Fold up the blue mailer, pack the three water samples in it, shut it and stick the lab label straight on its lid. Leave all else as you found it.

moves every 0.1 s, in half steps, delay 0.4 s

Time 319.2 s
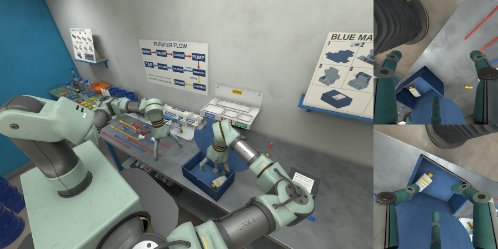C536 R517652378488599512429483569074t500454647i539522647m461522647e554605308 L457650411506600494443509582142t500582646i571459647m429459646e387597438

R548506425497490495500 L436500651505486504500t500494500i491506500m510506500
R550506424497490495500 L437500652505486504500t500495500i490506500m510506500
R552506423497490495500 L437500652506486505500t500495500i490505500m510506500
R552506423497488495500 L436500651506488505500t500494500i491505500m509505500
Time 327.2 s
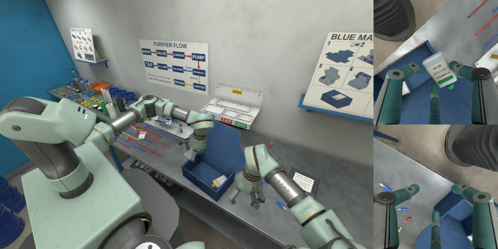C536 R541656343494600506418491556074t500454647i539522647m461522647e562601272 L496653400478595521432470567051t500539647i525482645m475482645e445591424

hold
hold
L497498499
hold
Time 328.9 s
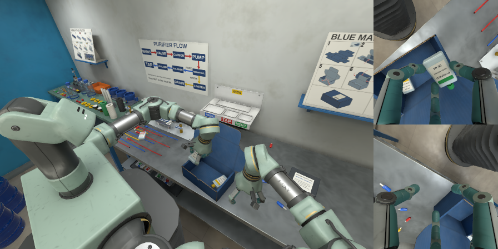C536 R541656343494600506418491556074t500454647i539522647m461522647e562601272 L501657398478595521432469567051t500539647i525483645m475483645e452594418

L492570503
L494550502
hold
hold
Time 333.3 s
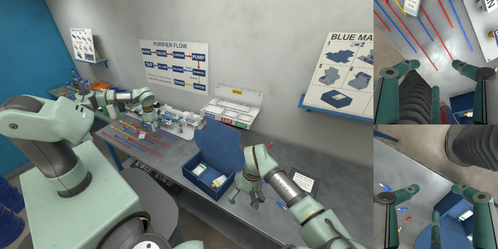C536 R541656343494600506418491556074t500454647i539522647m461522647e562601272 L434651453497600503562500578073t500545646i539478647m462478646e367585434

L397544590499576498500
L423580565500556500500
L456576535500534500500
L480548516
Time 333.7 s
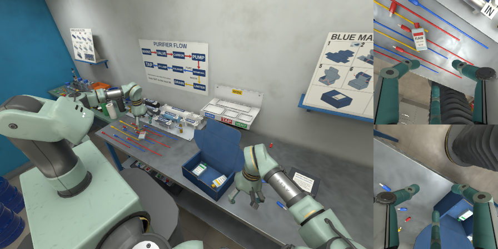C536 R541656343494600506418492556074t500454647i539522647m461522647e562601272 L412651474499600500595501532073t500545646i539478647m462478646e357585431

L493518505
hold
hold
hold
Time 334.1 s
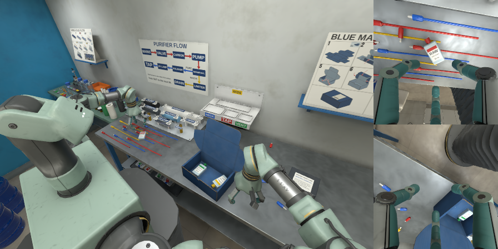C536 R541656343494600506418492556074t500454647i539522647m461522647e562601272 L401660484500600499600500505073t500545646i539478647m462478646e357588430

hold
hold
L502496496
hold
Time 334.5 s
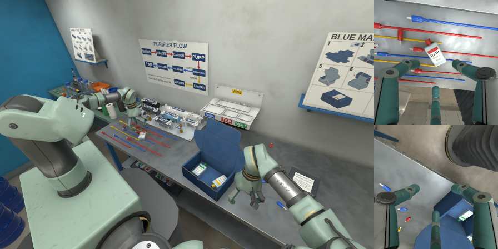C536 R541656343494600506418492556074t500454647i539522647m461522647e562601272 L400663485500600499600500501073t500545646i539478647m462478646e357589431

hold
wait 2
L501514497503502501500t500498500i497502500m503502500
L499532498504502499500t500494500i492504499m507504499
L496546498507502500500t500498500i497502500m503502500
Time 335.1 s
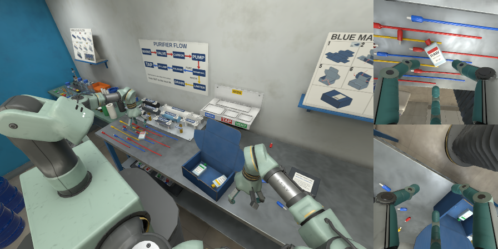C536 R541656343494600506418492556074t500454647i539522647m461522647e562601272 L401663485500600499600500501073t500545646i539478647m462478646e357589431

L494552499507502500500i501499500m499499500
L494554499507502500500
L497556499
L499556498504502499500
L499554498
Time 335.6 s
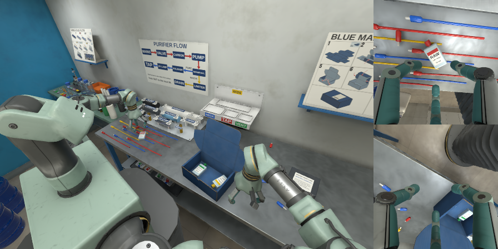C536 R541656343494600506418492556074t500454647i539522647m461522647e562601272 L400667485500600501600500501064t500541646i534481646m466480646e357591431

L499544498503500501500
L499532498
L501524497
L501518497
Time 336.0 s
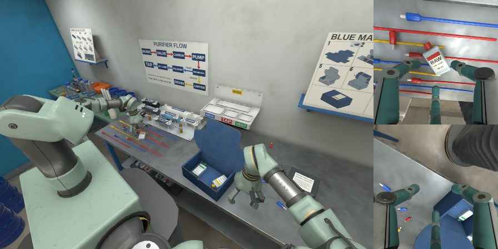C536 R541656343494600506418492556074t500454647i539522647m461522647e562601272 L400676485500600504600500500069t500543646i537479647m463478646e358594431

L501512497
hold
hold
hold
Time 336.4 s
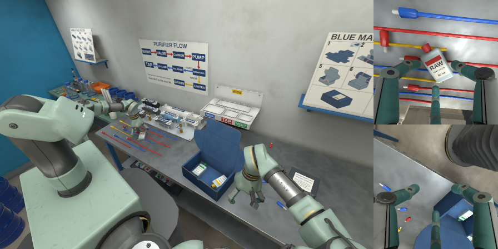C536 R541656343494600506418492556074t500454647i539522647m461522647e562601272 L400683486500600505600500500070t500543646i537478647m463478646e359596431

hold
Lt500492500i493504500m507504500
Lt500489500i490506500m510506500
Lt500488500i490506500m510506500
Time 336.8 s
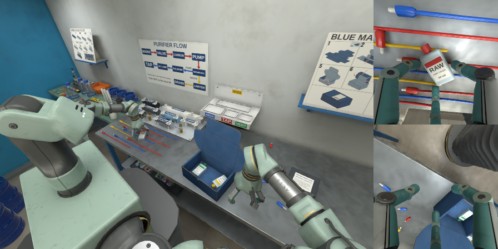C536 R541656343494600506418492556074t500454647i539522647m461522647e562601272 L400685486500600505600500500070t500543646i537478647m463478646e359597431

Lt500499499i499501499m501502499
Lt500494498i496504498m505506498
Lt500490497i491508496m510510496
Lt500488497i490509496m511510496
Lt500487497i488509496m513509496
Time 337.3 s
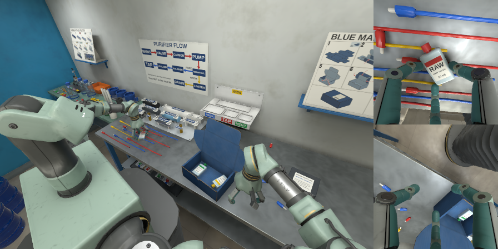C536 R541656343494600506418492556074t500454647i539522647m461522647e562601272 L400685486500600505600500500059t500538647i531481647m468479647e359597431

Lt500486497
Li492508498m509508497
Li495508498m506509497
hold
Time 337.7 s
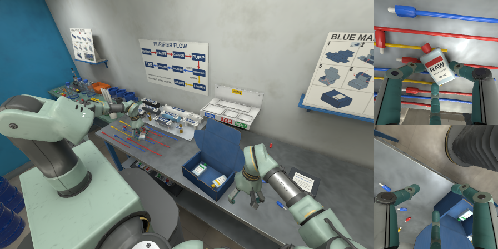C536 R541656343494600506418492556074t500454647i539522647m461522647e562601272 L400685486500600505600500500054t500539647i527482645m472482646e359597431

L499498496
L499490496m505510497
L499474496
L501458497
L501448497i497509498m504511497e494476499
L501452497
hold
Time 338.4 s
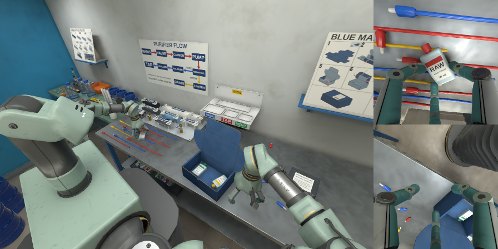C536 R541656343494600506418492556074t500454647i539522647m461522647e562601272 L400685486500600505600500500050t500539647i524483645m475482645e359597431

Li499509499m503511498
hold
L499494498
hold
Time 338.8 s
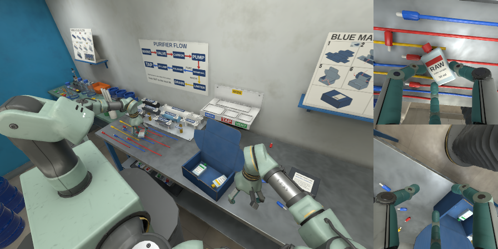C536 R541656343494600506418492556074t500454647i539522647m461522647e562601272 L400679486500600505600500500050t500539647i523483645m475482645e358594431

hold
Li500509498m502512497
L501486497
L502444496
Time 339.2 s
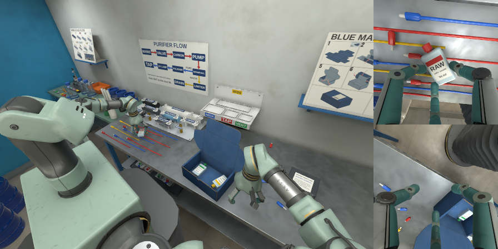C536 R541656343494600506418492556074t500454647i539522647m461522647e562601272 L400677486500600505600500500050t500539647i523483645m475482645e357594431

L508400490500494500500t500485496i502509499m502511498
L535382466499478498500
L565394439499460498500
L594426414498442497500
L611456397498430497500
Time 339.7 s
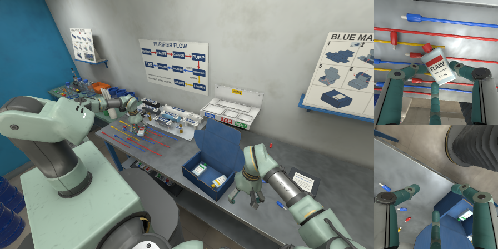C536 R541656344494600506418492556074t500454647i539522647m461522647e562601272 L400673486500600505600500500050t500539647i523484645m474483645e357593431

L621476390498422497500
L625486385498420497500
L626488384498418497500e569490526
L625488382498418497500
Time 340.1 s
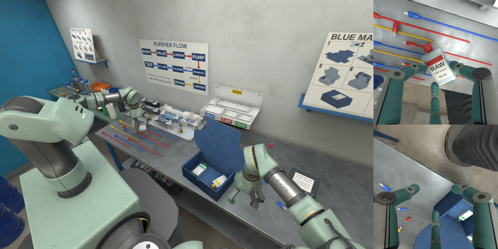C536 R541656343494600506418492556074t500454647i539522647m461522647e562601272 L410658477500600504598499521050t500540647i523484645m474483645e355588430

L625490382498416497500
L625490385498416497500
L625490385498418497500
L625490385498418497500
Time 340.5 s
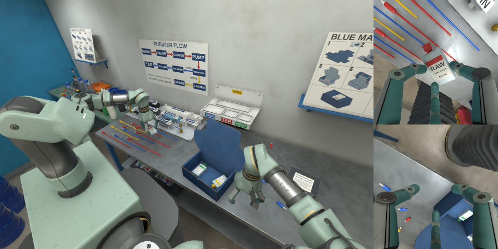C536 R541656343494600506418492556074t500454647i539522647m461522647e562601272 L429656460500600504581498559050t500540647i523484645m475483645e362587432

L626490384498418497500
L626490384498418497500
L625490382498418497500
L624490383499418498500
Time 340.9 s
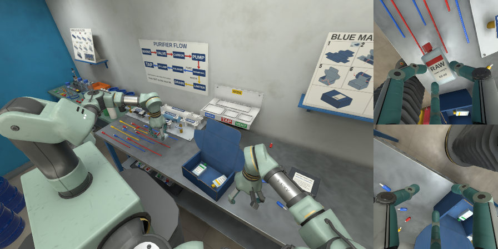C536 R541656343494600506418492556074t500454647i539522647m461522647e562601272 L449655443500600503548498588050t500540647i523484645m475483645e376587437

L625490385499416498500
L625492385497416499500
L625490385498416497500
L624490383498418497500
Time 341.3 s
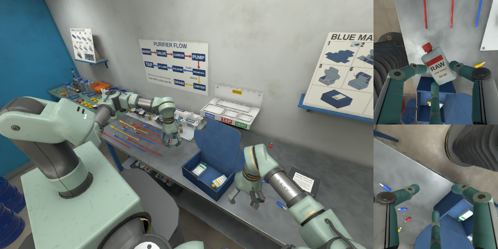C536 R541656343494600506418492556074t500454647i539522647m461522647e562601272 L468654425500600502507498600050t500540647i523484645m475483645e397589439

L625490385498418497500
L618492389497422499500
L585494419497442499500
L546494451i503509499
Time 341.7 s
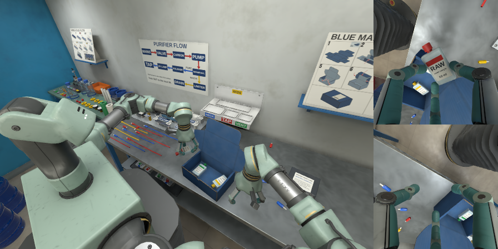C536 R541656343494600506418492556074t500454647i539522647m461522647e562601272 L488653407500600501463499593050t500540647i523484645m475483645e420593435

hold
L501496494
hold
hold
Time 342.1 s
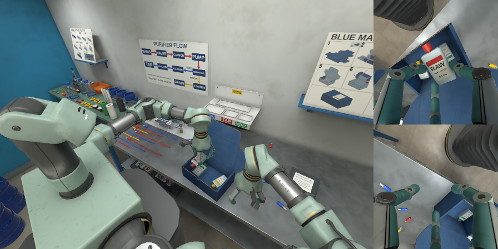C536 R541656343494600506418491556074t500454647i539522647m461522647e562601272 L505652392499600500431500573050t500540647i523484645m475483645e442596425

hold
hold
L496498501
hold
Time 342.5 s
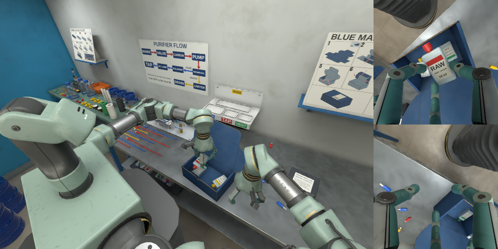C536 R541656343494600506418491556074t500454647i539522647m461522647e562601272 L507652390500600500429500570050t500540647i525484645m475483645e444597424

hold
L524520500
L551544496
L555578496
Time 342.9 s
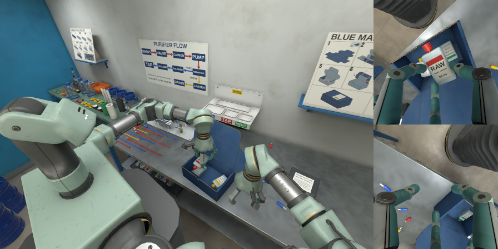C536 R541656343494600506418491556074t500454647i539522647m461522647e562601272 L507652390500600500429500570050t500540647i525484645m475483645e444597424

L539602497
L517620500
L504622499502500499500
L497602499
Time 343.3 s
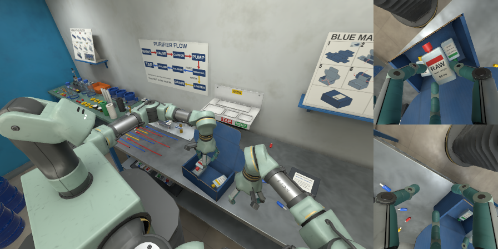C536 R541656343494600506418491556074t500454647i539522647m461522647e562601272 L511656390500600499429500570050t500540647i525484645m475483645e446598422

L496578498
L497556499
L497544499
L497528499
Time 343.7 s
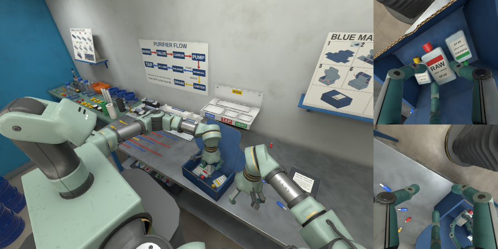C536 R541656343494600506418491556074t500454647i539522647m461522647e562601272 L515674390500600500429500570050t500540647i525484645m475483645e450609418

Lt500485496i493505497m508506497
L496510498
hold
hold
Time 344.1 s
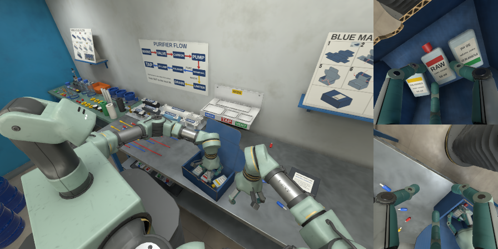C536 R541656343494600506418491556074t500454647i539522647m461522647e562601272 L515684390500600500429500570051t500540647i525484645m474484645e450616416

hold
L497498499
hold
hold
L497498499
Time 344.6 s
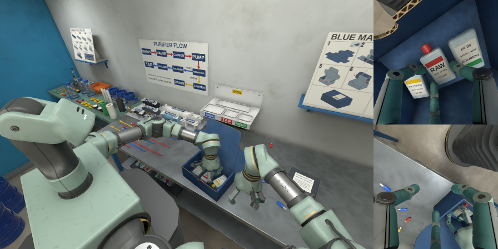C536 R541656343494600506418491556074t500454647i539522647m461522647e562601272 L515684390500600500429500570048t500539646i522483643m477483645e450617416

hold
hold
L497498499
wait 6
Lt500487497i496506499m504506498
Lt500494499i503502501m497502500
Lt500501500i511497503m489497502
Lt500505500i515495503m485495502
L497498499t500505500i516495502m485496502
Lt500504500
Li504499500m493499500
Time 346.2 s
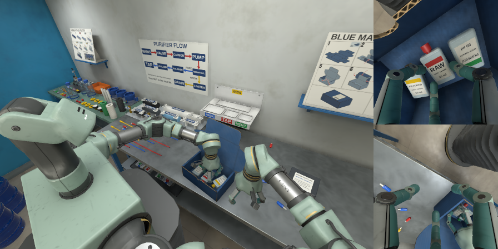C536 R541656343494600506418491556074t500454647i539522647m461522647e562601272 L515684391500600500429500570049t500539647i523482644m477482645e450617416

Lt500501500i500501500
Lt500499500i499501500
hold
hold
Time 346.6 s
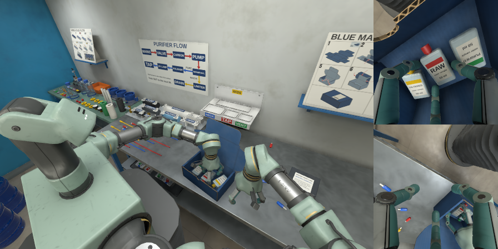C536 R541656343494600506418491556074t500454647i539522647m461522647e562601272 L515684390500600500429500570072t500544647i538477647m463478647e449617416

Lm500500499
L497482499
L493452497m501500500
L492418496
L492388496m501500500
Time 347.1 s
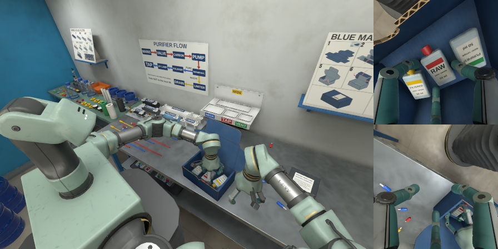C536 R541656343494600506418491556074t500454647i539522647m461522647e562601272 L515684390500600500429500570074t500544647i539478647m459478647e449617416

L483374500496498498500m502500500
L464372511493498493500
L437388524486500487500
L408412536479500480500
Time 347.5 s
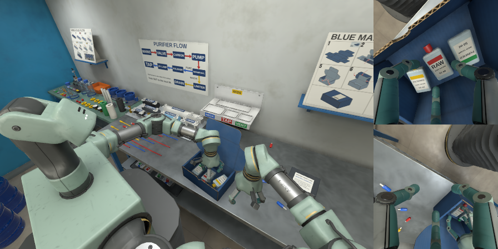C536 R541656343494600506418491556074t500454647i539522647m461522647e562601272 L515677390500600500429500570073t500544647i538478647m460478646e449614417

L402440538478500479500
L426466527
L459484514
hold
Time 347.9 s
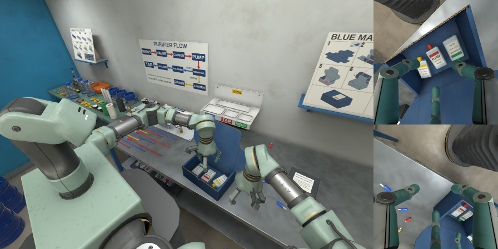C536 R541656343494600506418491556074t500454647i539522647m461522647e562601272 L509659392504600496428506570072t500544647i538478647m462478646e445603423

hold
hold
hold
R500476510509464499500t500508500i493497500m507496500 L473480524505536489500t500492500i493504500m506504500
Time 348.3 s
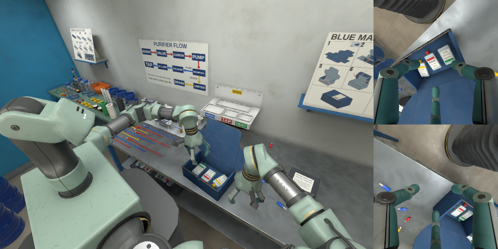C536 R541656343494600506418492556074t500454647i539522647m461522647e562601272 L499653396513598488429517569072t500544647i538478647m462478646e428604431

R503456522519430496500t500512500i489494500m510494500 L448464548511574480500t500488500i489506500m510506500
R506440533529400492500t500512500m511494500 L428450569517604471500t500488500m510506500
R505434535532390490500t500511500i490494500m510494500 L420446574523618470500t500495500i490505500m510506500
R507432539534386486500t500504499i495497499m505497499 L420444577526622467500t500495500i495503500m504502500
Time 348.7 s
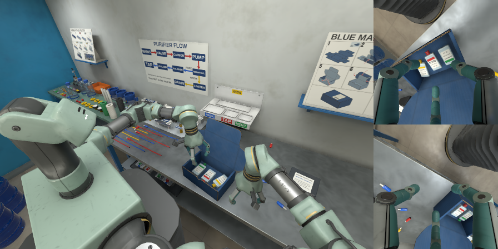C536 R541656343494600506418491556074t500455647i539522647m461522647e562601272 L499653396512598488430517569072t500543647i538478647m462478646e428604432

R511432541535384483500t500503500i498499500m502499500 L422444578529622468500i496502500m504502500
R514436549535384481500t500503499i497498499m503498499 L434444577532622468500t500496499i497502499m503502499
R519438560534384479500t500507498i492496497m508495497 L453446576533622470500t500499500i499501500m502501500
R527444578531384481500t500501500i498499500m502499500 L495450574531624471500t500496499i495503498m504503499
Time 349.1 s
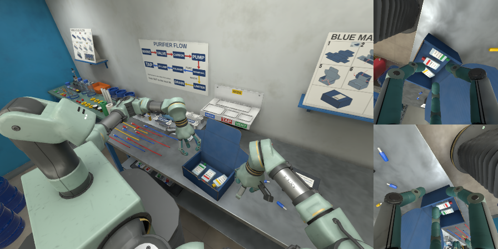C536 R542648348491598517401490509047t500469647i527516647m473516647e563597270 L489646406520597488476517596047t500532647i527484647m473484646e414599436

R537450596528384481500t500504499i494497498m506497498 L538454573528624473500t500500501i501500500m500500501
R546458612525386483500t500499501i501500501m500501501 L582458570523622477500i501500500
R548464620525390483500t500499501i503501501m497502501 L610462565520618476500i502499501
R548468622523396484500i504502502m496502502 L621466560519612478500t500501500
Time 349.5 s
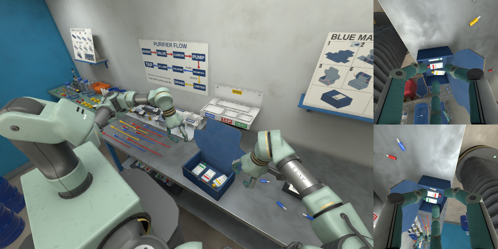C536 R545638356487595528414503449035t500474645i522513645m478512645e563593271 L480638418529595488541500591040t500528646i524486646m476486646e396592439

R546470619526400485500t500498501 L622466554517606476500
R538472600523416487500 L604470545516590477500
R523480565518444490500 L568478528510560483500
R512486531511470495500 L533488513506532488500
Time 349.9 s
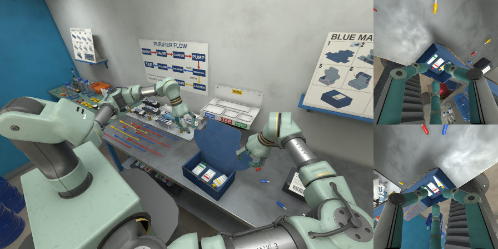C536 R551632374477593529459518411036t500473646i522513646m478513646e562588284 L492632429530593479586483548040t500528647i524486646m476486647e402587438

hold
hold
L498496497
hold
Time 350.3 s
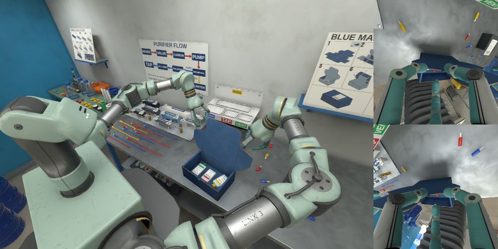C536 R557628389471591528500529404040t500472647i524514647m476514647e557583303 L508628436528592472596472505040t500528647i524486647m476486647e421583434

hold
hold
hold
R495500496
